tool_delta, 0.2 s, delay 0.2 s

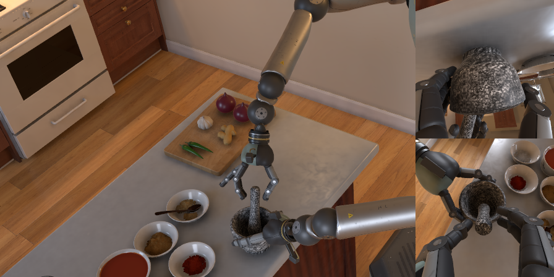R -89 1232 1180, -21 82 -54, -96 -8 26, 45, tips 0 -32 145, 23 30 146, 0 31 146, -23 102 129. L -94 1309 1106, -57 59 57, -78 -20 -59, 126, tips 0 77 143, 23 -58 147, 0 -67 147, -23 -64 147. Camera 1374, -12 64 76, 98 18 0

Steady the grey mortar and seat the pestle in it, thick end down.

R504501455500500500528t500484500i500516500m500515500r500500500 L499497501500500501500t500501500i500498500m500498500r500499500
